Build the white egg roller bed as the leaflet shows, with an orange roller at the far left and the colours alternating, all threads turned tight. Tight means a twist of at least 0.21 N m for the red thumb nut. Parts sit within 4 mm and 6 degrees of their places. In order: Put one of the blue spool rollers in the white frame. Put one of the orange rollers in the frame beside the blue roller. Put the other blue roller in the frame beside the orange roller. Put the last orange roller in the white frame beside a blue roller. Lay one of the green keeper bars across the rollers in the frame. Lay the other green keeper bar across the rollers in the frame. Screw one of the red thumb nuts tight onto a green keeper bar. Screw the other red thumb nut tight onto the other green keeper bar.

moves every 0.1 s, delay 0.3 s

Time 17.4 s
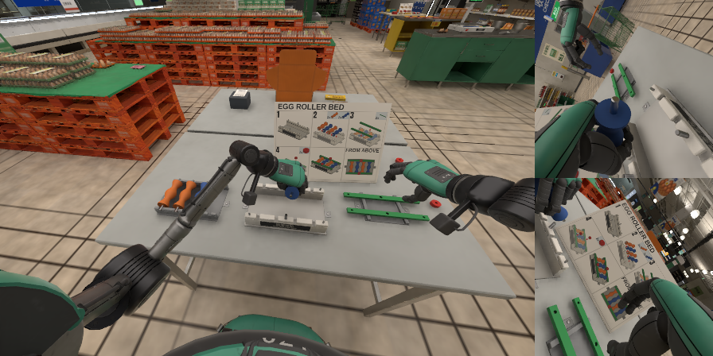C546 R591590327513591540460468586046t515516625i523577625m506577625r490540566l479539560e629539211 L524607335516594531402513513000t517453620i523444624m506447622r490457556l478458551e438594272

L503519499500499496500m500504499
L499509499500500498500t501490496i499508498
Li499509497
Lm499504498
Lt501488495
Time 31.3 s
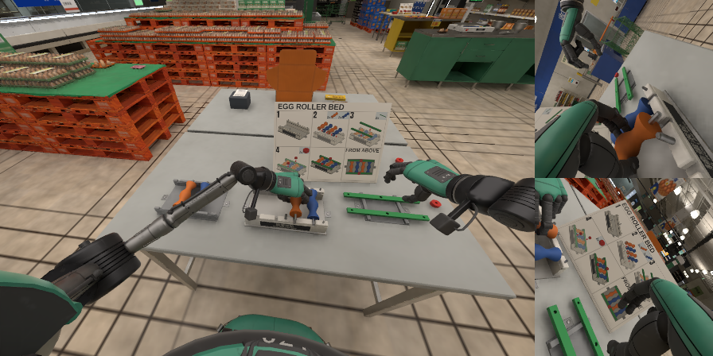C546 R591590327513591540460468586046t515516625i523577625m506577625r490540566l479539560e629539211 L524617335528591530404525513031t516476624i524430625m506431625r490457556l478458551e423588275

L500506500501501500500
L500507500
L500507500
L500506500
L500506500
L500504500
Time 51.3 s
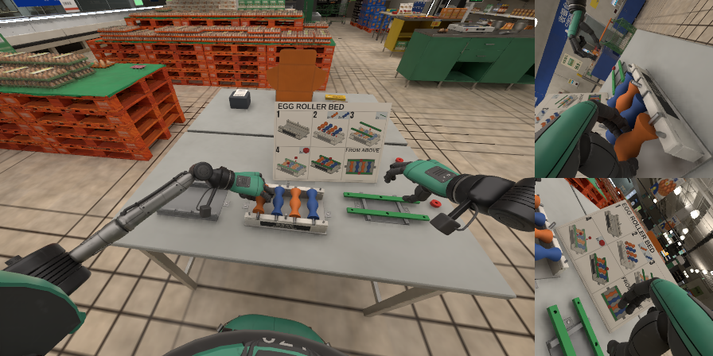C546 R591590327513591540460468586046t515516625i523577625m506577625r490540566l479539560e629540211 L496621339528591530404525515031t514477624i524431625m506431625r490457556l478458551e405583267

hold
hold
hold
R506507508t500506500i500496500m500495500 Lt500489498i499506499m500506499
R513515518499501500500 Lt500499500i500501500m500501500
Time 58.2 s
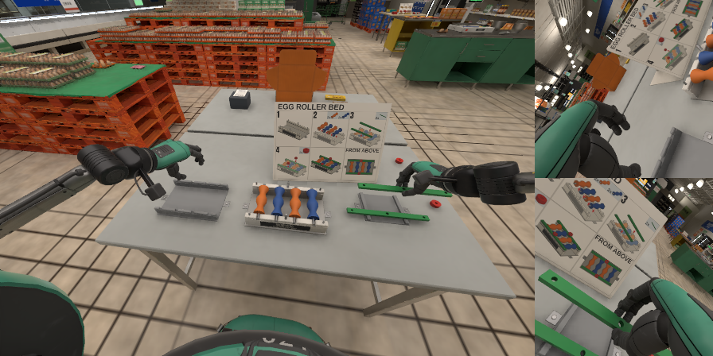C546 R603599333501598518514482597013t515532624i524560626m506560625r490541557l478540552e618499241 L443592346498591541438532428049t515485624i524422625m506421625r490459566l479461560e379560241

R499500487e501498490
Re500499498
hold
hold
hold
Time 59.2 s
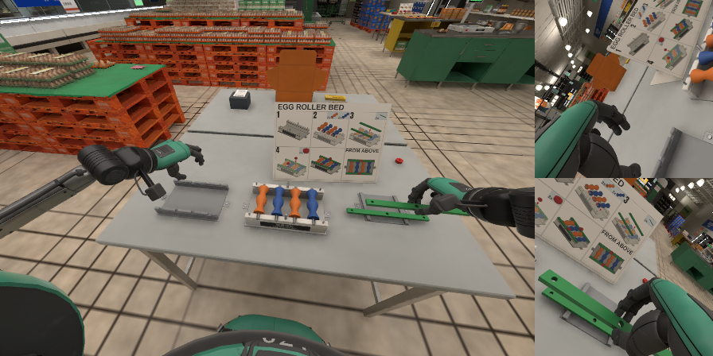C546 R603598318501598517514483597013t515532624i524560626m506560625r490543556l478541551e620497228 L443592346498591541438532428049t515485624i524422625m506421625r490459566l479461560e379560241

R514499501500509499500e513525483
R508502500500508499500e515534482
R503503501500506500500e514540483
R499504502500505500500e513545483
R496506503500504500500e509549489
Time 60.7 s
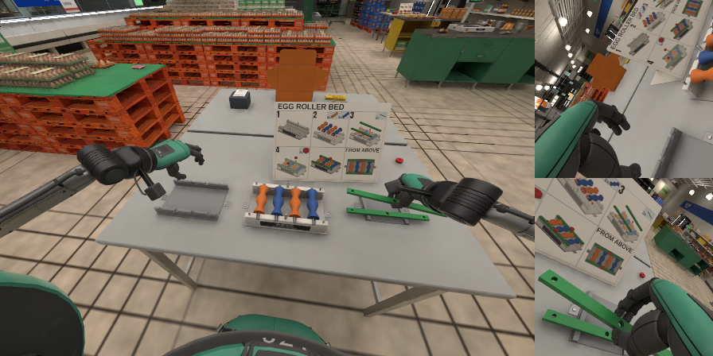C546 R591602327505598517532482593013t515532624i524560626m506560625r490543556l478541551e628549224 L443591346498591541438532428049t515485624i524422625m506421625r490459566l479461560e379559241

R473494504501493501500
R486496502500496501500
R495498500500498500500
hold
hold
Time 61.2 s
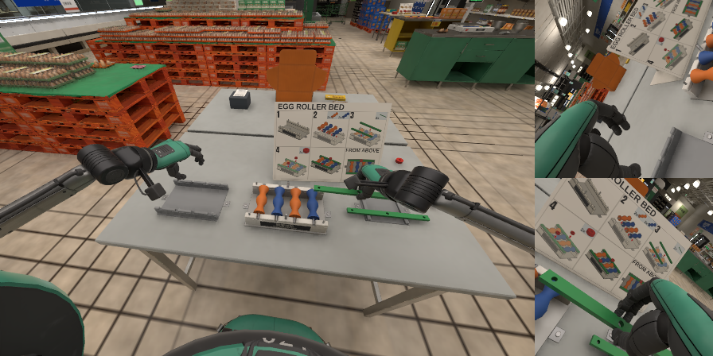C546 R568600332502598518516482597013t515532624i524560626m506560625r490543556l478541551e623558237 L443591346498591541438532428049t515485624i524422625m506421625r490459566l479461560e379559241

hold
R487501506
R473502513
R462502518
R457501521499500500500e471520538
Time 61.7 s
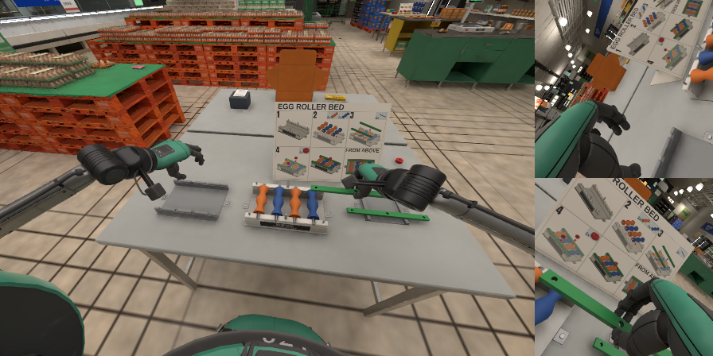C546 R566599332502598518514482597013t515532624i524560626m506560625r490543556l478541551e623558237 L443591346498591541438532428049t515485624i524422625m506421625r490459566l479461560e379559241

R454502521e467516539
R454502522499500501500e464514537
R454503521e462512534
R454503521e461509531
R457505520500499500500e462506526
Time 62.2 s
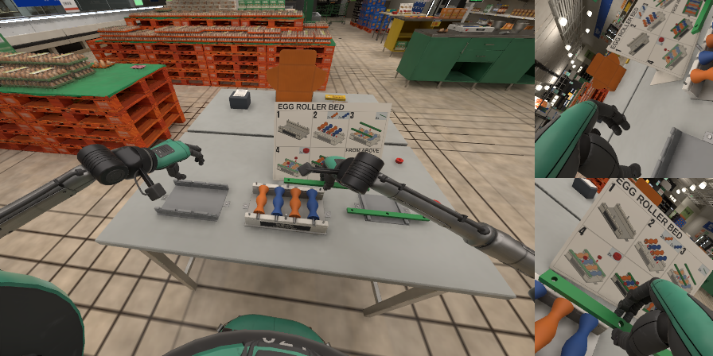C546 R544601342501599516514484598013t515532624i524560626m506560625r490543556l478541551e609568255 L443591346498591541438532428049t515485624i524422625m506421625r490459566l479461560e379559241

R462509518e466504520
R475514512500499501500
R489517505
R498513501
R500504500500500500500
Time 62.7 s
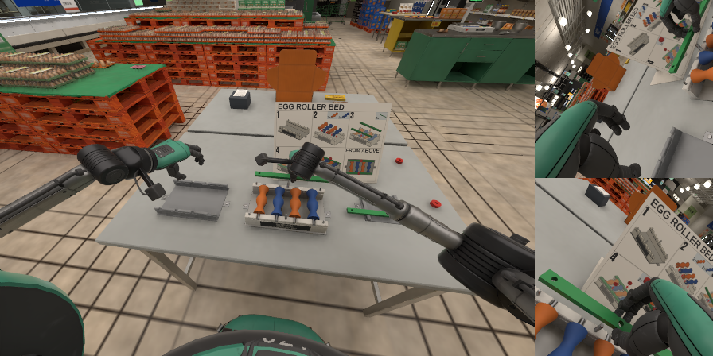C546 R521605353500599514513486598013t515532624i524560626m506560625r490543556l478541551e589573271 L443591346498591541438532428049t515485624i524422625m506421625r490459566l479461560e379559241

hold
hold
hold
hold
hold
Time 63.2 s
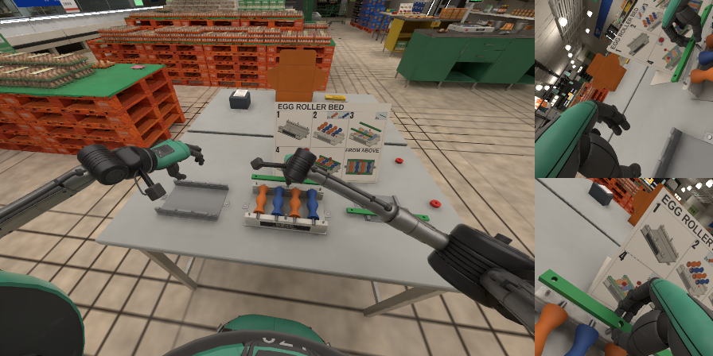C546 R519609354500599514513486598013t515532624i524560626m506560625r490543556l478541551e585574272 L443591346498591541438532428049t515485624i524422625m506421625r490459566l479461560e379559241

R501499499
hold
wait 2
R501502501
R501505501
R500506500499500500500
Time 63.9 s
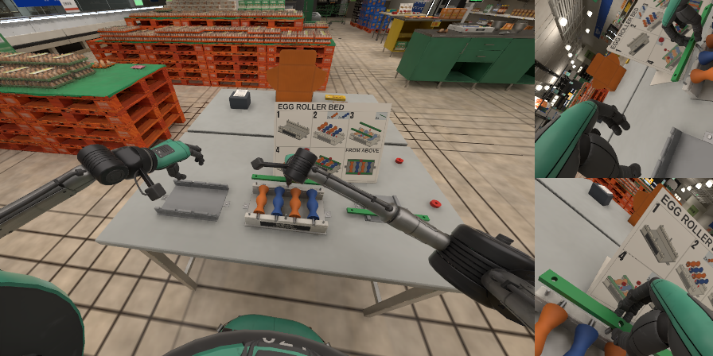C546 R520609354500599514513486598013t515532624i524560626m506560625r490543556l478541551e586574271 L443591346498591541438532428049t515485624i524422625m506421625r490459566l479461560e379559241

R499505499
R499505499
R500505500
R500504500t501516495i498490496l500501500
R500503500
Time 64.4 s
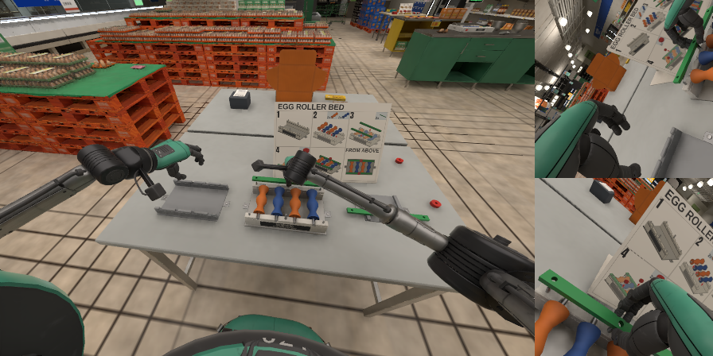C546 R520611354500599513513487598013t515532624i524560626m506560625r490543556l478541551e585575271 L443591346498591541438532428049t515485624i524422625m506421625r490459566l479461560e379559241

R500503500
hold
hold
R500500500
hold
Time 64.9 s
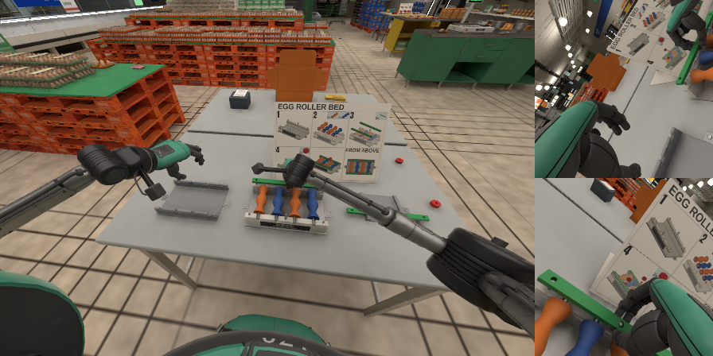C546 R520614354500599513513487598013t515532624i523559625m506560625r490543556l478542551e585576271 L443591346498591541438532428049t515485624i524422625m506421625r490459566l479461560e379559241

hold
R500499500499501500500
R500499500499501499500
R500499501499501498500
R500500501498501499500
R500500500
hold
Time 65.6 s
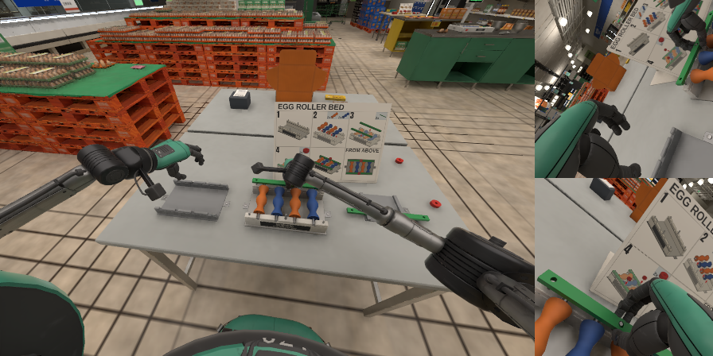C546 R520614354501599512514488598013t515532624i523559625m506560625r490543556l478542551e584576271 L443591346498591541438532428049t515485624i524422625m506421625r490459566l479461560e379559241

hold
R500500499500500499500
hold
R500501500
R500503500
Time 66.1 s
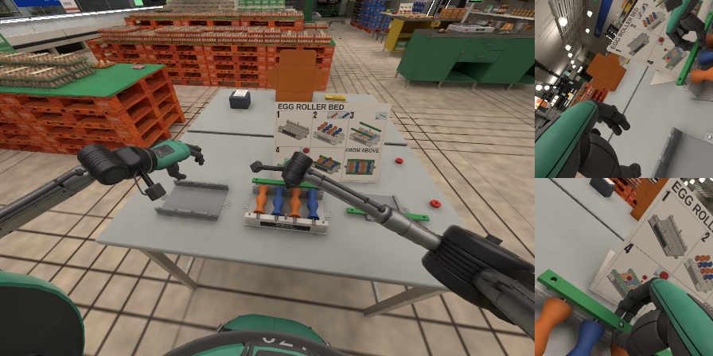C546 R520614354502599510514489598013t515532624i523559625m506560625r490543556l478542551e583576272 L443591346498591541438532428049t515485624i524422625m506421625r490459566l479461560e379559241

R500504500
R500503500
hold
Ri499492497m500493497
hold
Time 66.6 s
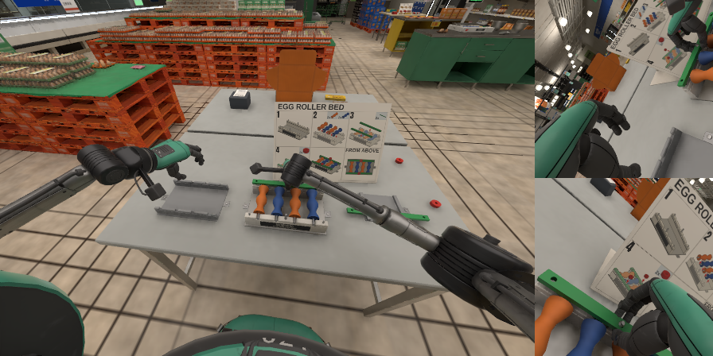C546 R520615354502599510514489598013t515532624i523559625m506560625r490543556l478542551e583576272 L443591346498591541438532428049t515485624i524422625m506421625r490459566l479461560e379559241

hold
R500501500
R500502500
R500503499
R500503499
R500502500
R500501500
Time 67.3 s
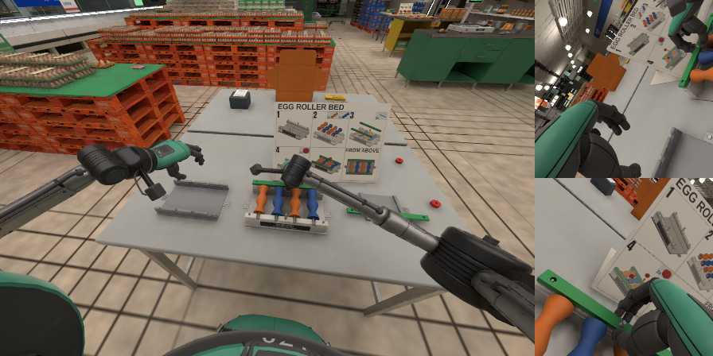C546 R520616354502599510514489598013t515532624i523560625m506560625r490543556l478542551e583576271 L443591346498591541438532428049t515485624i524422625m506421625r490459566l479461560e379559241

R500501500
hold
hold
Rt502513496i499494498m500495498
R500499500t501504499i500498499m500498499
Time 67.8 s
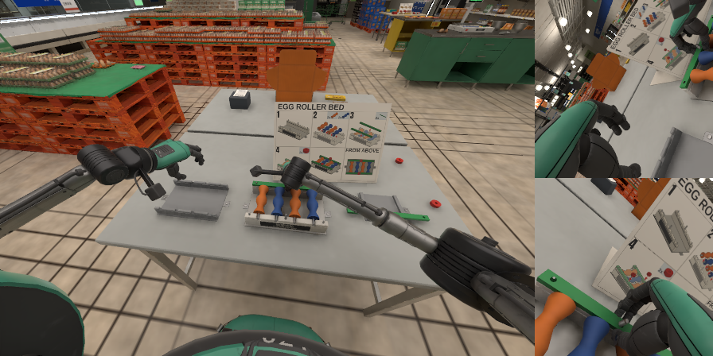C546 R520617354502599510514489598013t515532624i523560625m506560625r490543556l478542551e583577271 L443591346498591541438532428049t515485624i524422625m506421625r490459566l479461560e379559241

Rt500499500i500501500m500501500
R500497500t500499500i500501500m500501500
R501484500t500499500i500502500m500502500
R504472499t500498500i500502500m500502500e508490505
R520471494501500500500t500495500i500505500m500506500r500499501l500499501e521489498
R537478489t500493500i500508500m500509500r500500503l500500503e533491486
R546487487i500507500r500499504l500499504e539493478
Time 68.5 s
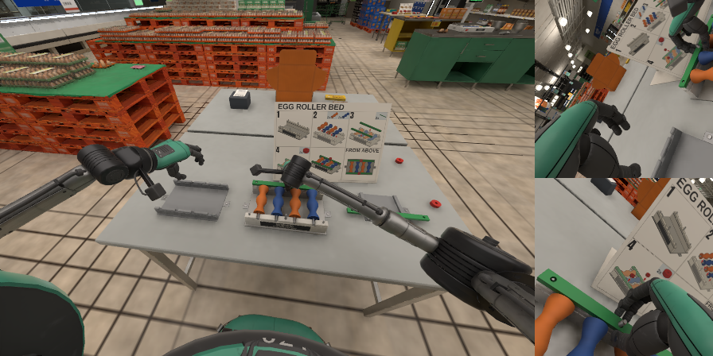C546 R520615354502599510514489598017t515530624i524562625m506562626r490543556l478542551e583576271 L443591346498591541438532428049t515485624i524422625m506421625r490459566l479461560e379559241

R549494486501500501500r500497504l501498506e540493473
R550498485r500498505e539492469 L500500500
R550499485i500501500r500500504l501500502e537488467
R550500486500500500500r500501503l500500502
R550500486501500500500r500500502
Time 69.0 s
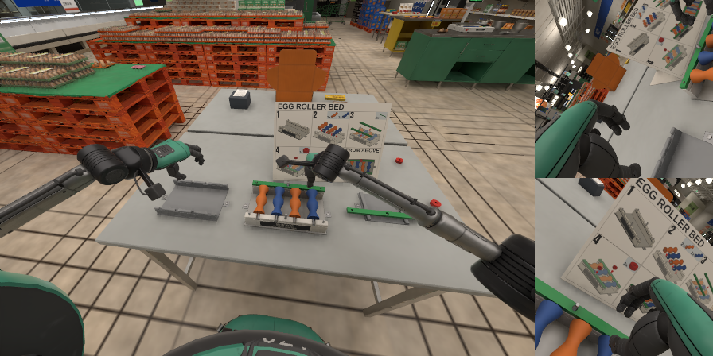C546 R538604349502599513514487598033t515523624i524570625m506571625r490541560l478540556e600571263 L443591346498591541438532428049t515485624i524422625m506421625r490459566l479461560e379559241

R551500485
R551500485r500499501l501499501
R550501485501499500500
R550502485r500500501
R549504486
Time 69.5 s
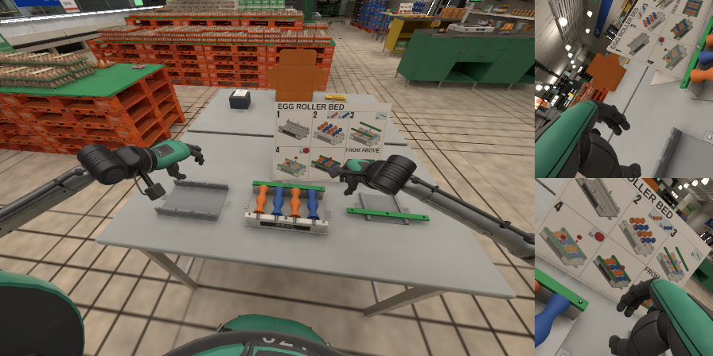C546 R566604341502599514514485598034t515522624i524571625m506572625r490541565l478540559e618563244 L443591346498591541438532428049t515485624i524422625m506421625r490459566l479461560e379559241

R547509486
R541519488501500501500
R532527490
R518529494501500500500
R506525498
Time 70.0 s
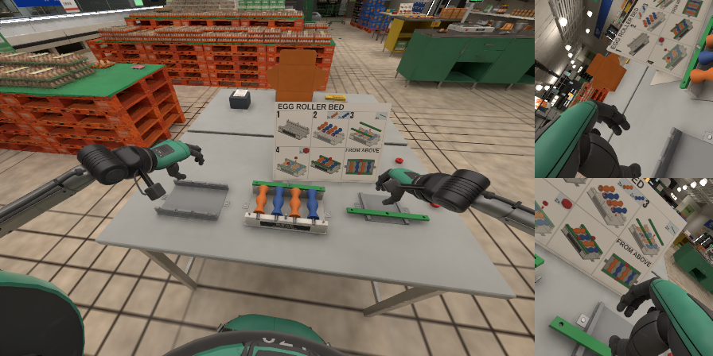C546 R593606333502599516513484598034t515522624i524571625m506572625r490540566l479539560e628549226 L443591346498591541438532428049t515485624i524422625m506421625r490459566l479461560e379559241

R500514499
R499504500
R499500500
hold
R500501500t500502500i500498500m500497500
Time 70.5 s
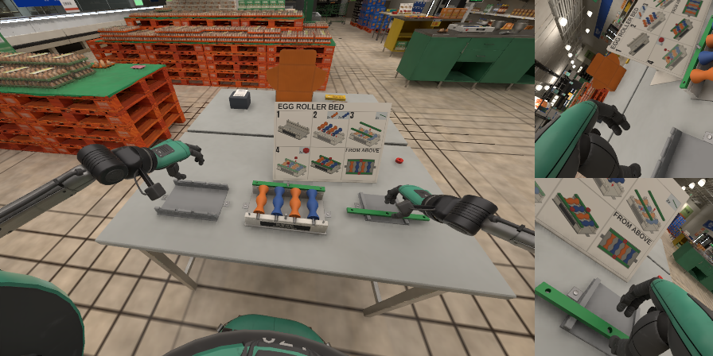C546 R602619330501598518514482597034t515522624i524571625m506572625r490540566l479539560e628548222 L443591346498591541438532428049t515485624i524422625m506421625r490459566l479461560e379559241

R500505500t501504499i500499500m500498499l500500499
R500510500t501509499i499497500m500496499r500500498l500500498
R500513500t500501500i500501500m500499500r499500500l500500499
R500513500t500505499i500497499m500497499r500500499
R500510500t499496501i500500501m500501501r500500501l500500501
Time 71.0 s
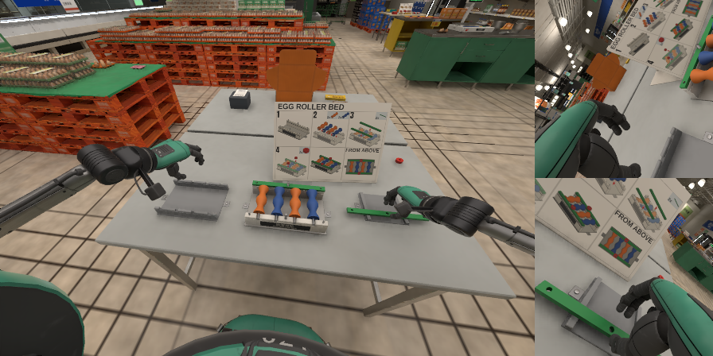C546 R602620330501598518514482597030t515525624i524570625m506569625r490540566l479539560e628549223 L443591346498591541438532428049t515485624i524422625m506421625r490459566l479461560e379559241

R500507500i500500501
R500504500t500496501
hold
hold
hold
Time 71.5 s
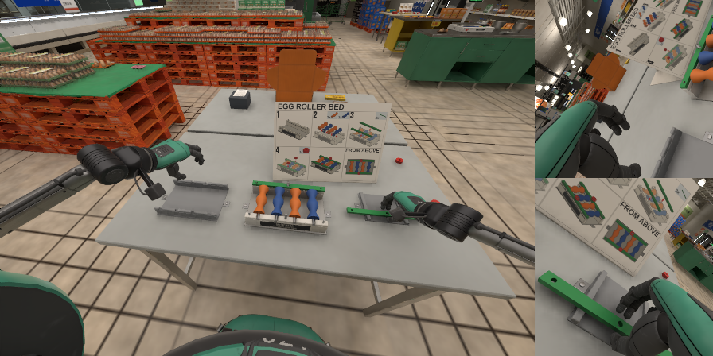C546 R602626331501598518514482597029t515525624i523569626m506569626r490540566l478539560e627552224 L443591346498591541438532428049t515485624i524422625m506421625r490459566l479461560e379559241

Rt500506500i500494500m500494500
R500499500500499500500
Rt500506500i500493500m500494500
R500500500500500500500t500505500i500493500m500494500
R500500500t500505500i500493500m500494500
Rt500502499i500497499m500498499
Rt501509497i499496498m500497498r500500499l501500499
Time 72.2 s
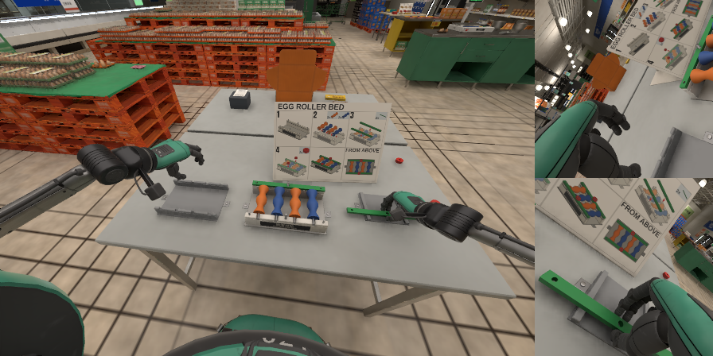C546 R602626331501598518513482598017t515531625i524562626m506562626r490540566l478539560e627552224 L443591346498591541438532428049t515485624i524422625m506421625r490459566l479461560e379559241

Rt501516495i499493497m499494497r500500497l501500497
Rt502519494i498491497m499492496
Rr500500497l501500497
Rt502518494i498490497m500491496r500500497l501501497
R500497500
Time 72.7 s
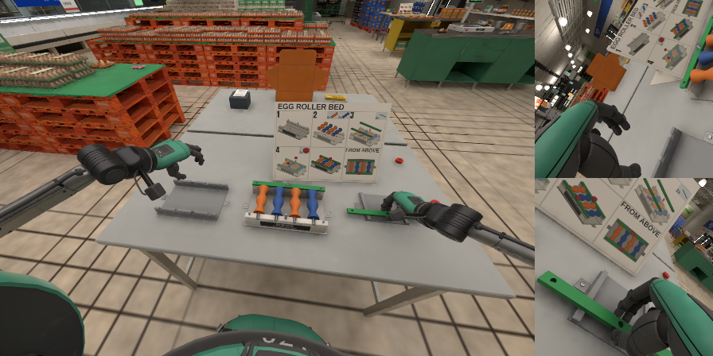C546 R602626331501598518513482598014t515532624i524560626m506561626r490540564l479539558e627552224 L443591346498591541438532428049t515485624i524422625m506421625r490459566l479461560e379559241

R500484500r500500497l500500498
R499468500l500500498
R492457500500501500500m499492497r500501497l500500498
R482455499
R468463497
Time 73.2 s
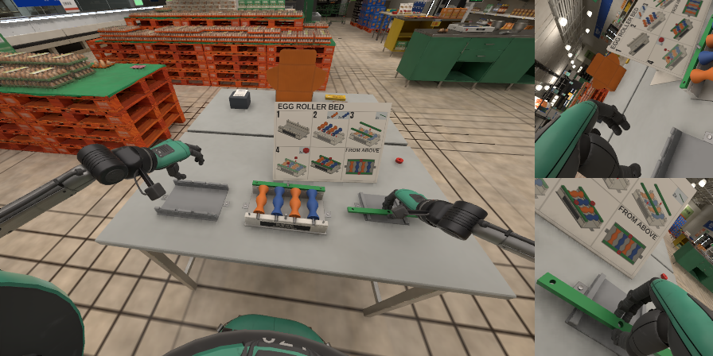C546 R602622330501598518513482598013t515532624i523560626m507560625r490540560l479539554e627551223 L443591346498591541438532428049t515485624i524422625m506421625r490459566l479461560e379559241

R457475495r499501499l500501499e499503509
R449486495e496513517
R447493495
R446498495r500501499l500501499
R446499495
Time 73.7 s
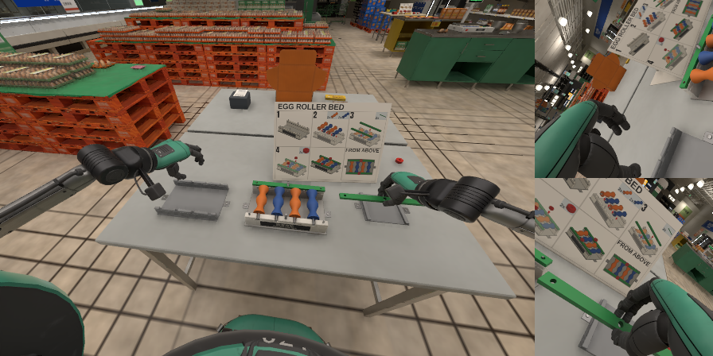C546 R586603329501598518514482597013t515532624i523560626m506560625r490541557l479540552e628546224 L443591346498591541438532428049t515485624i524422625m506421625r490459566l479461560e379559241

R446499494
R446499494
R446499494e473528533
R446499494e469525533
R446500494e464525532
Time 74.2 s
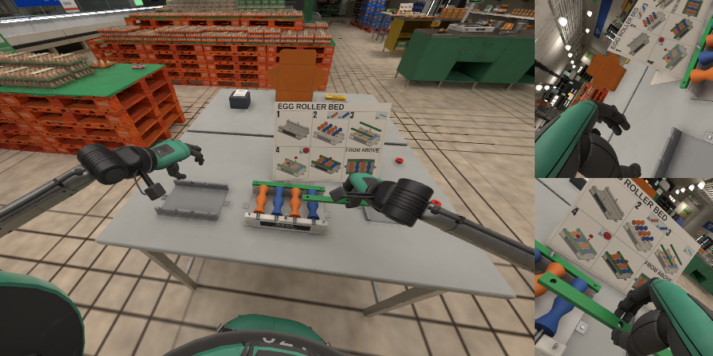C546 R557602326501599517514483598013t515532624i523560626m506560625r490542556l478541551e621561237 L443591346498591541438532428049t515485624i524422625m506421625r490459566l479461560e379559241

R446501494e461523531
R449503494e460520528
R454506495e463516522
R468512496
R484516498
